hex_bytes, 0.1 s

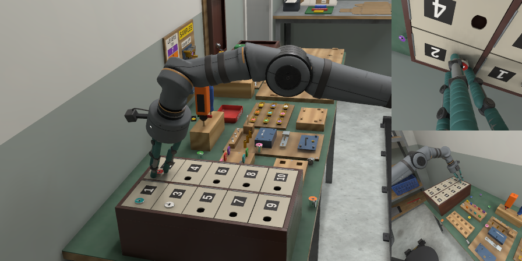R -137 600 1105, -26 91 32, 57 41 -71, 28. Base. Camera 755, -3 41 91, 100 6 0

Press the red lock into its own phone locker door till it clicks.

80080080080080580DB40800800800
